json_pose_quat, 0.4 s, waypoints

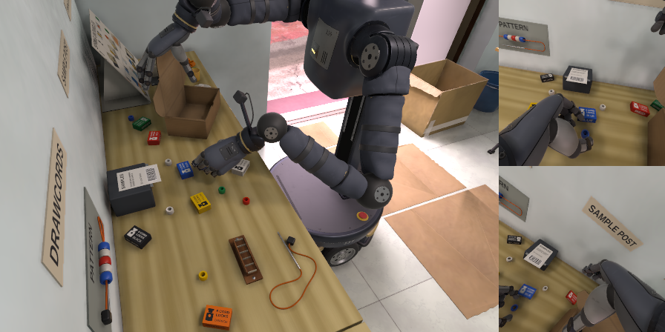R 588 86 229, 0 0 -100, 100 0 0, 96, tips 15 -12 123, 21 106 124, 4 106 125, -13 107 122, -28 104 102. L 538 185 39, 31 -61 -73, -89 -45 -1, 21, tips 15 -22 125, 15 -72 125, 6 -44 74, -10 -40 66, -21 -39 60. Base. Camera 625 848 628, -23 -70 -68, -95 30 1
{"right": {"position": [0.588, 0.086, 0.229], "rotation": [0.000, 0.707, 0.707, 0.000], "gripper": 0.096, "thumb": [0.015, -0.012, 0.123], "index": [0.021, 0.106, 0.124], "middle": [0.004, 0.106, 0.125], "ring": [-0.013, 0.107, 0.122], "little": [-0.028, 0.104, 0.102]}, "left": {"position": [0.538, 0.185, 0.039], "rotation": [0.193, 0.790, -0.489, 0.317], "gripper": 0.021, "thumb": [0.015, -0.022, 0.125], "index": [0.015, -0.072, 0.125], "middle": [0.006, -0.044, 0.074], "ring": [-0.010, -0.040, 0.066], "little": [-0.021, -0.039, 0.060]}, "base": [0.000, 0.000, 0.000]}

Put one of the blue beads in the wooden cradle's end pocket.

{"right": {"position": [0.588, 0.086, 0.230]}, "left": {"position": [0.541, 0.182, 0.032], "rotation": [0.196, 0.790, -0.481, 0.326], "thumb": [0.014, -0.022, 0.124], "little": [-0.021, -0.040, 0.059]}}
